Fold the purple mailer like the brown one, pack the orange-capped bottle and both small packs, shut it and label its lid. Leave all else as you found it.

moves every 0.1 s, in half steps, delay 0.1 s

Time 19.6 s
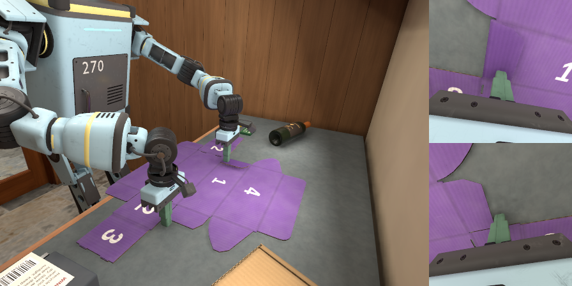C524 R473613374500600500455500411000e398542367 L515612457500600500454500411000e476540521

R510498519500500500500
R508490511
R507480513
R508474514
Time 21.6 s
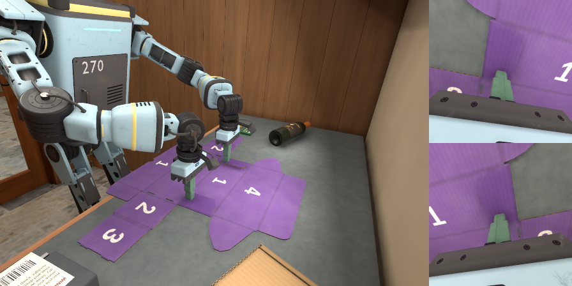C524 R486610399500600500455500411000e412543378 L515612457500600500454500411000e476540522

R490424474 L515422527e528462541
R484420471 L516420532e527460542
R489450478 L510450524
R495486493 L502486508
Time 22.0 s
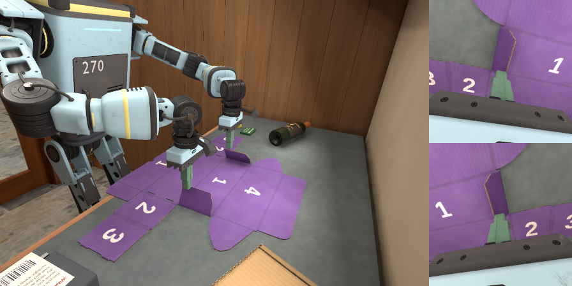C524 R483595393501600500455500411000e409537371 L518597463501600499454500411000e481533530

hold
R501500498
hold
hold
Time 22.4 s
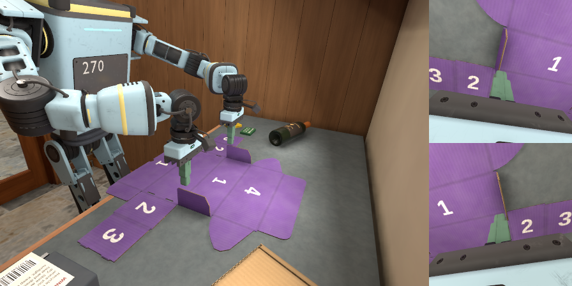C524 R483595393500600500455500411000e409537371 L518596463500600500454500411000e481533530

R498502499
L499502502
L499502502
hold
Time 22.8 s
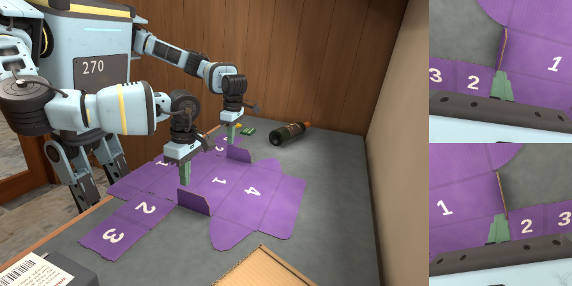C524 R483595393500600500455500411000e409537371 L518596463500600500454500411000e482533530

hold
R462502506 L474502529
R425502511 L449502558501498498500
R403506514 L435504578
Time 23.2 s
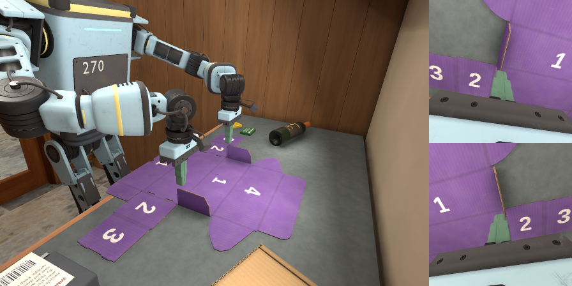C524 R476595394500600500455500411000e402538367 L513597469500600500455500411000e483535540

R395512515 L430512584500500500500
R394528514502500501500e419504461 L436530590e490518607
R397542511e424504469 L442544591e483516600
R400552510e424506476 L447554594500500500500
